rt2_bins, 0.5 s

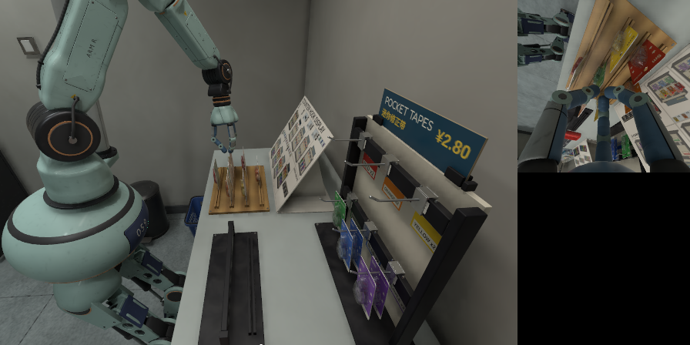R 329 238 140, 7 -21 -98, 100 -1 8, 7, tips 0 -15 147, 8 5 147, -9 5 147. Base. Camera 400 -563 530, 3 85 -53, 100 -5 -2

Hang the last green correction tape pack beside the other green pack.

0 128 123 112 128 128 128 222 128 127 129 134 130 128 123 131 128 128 128 128
